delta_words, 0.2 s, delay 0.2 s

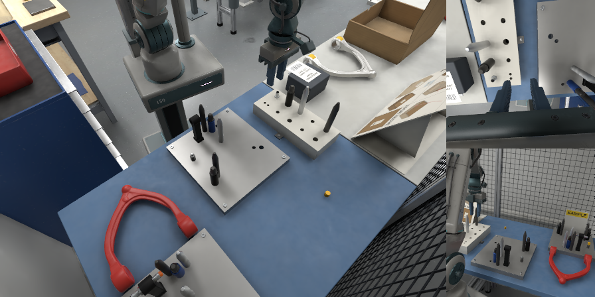R 133 492 602, 0 100 0, -76 0 -65, 31. Camera 711, -4 81 58, 100 4 0

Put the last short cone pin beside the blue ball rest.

R right 90 down 18 away 12 tipaway 0
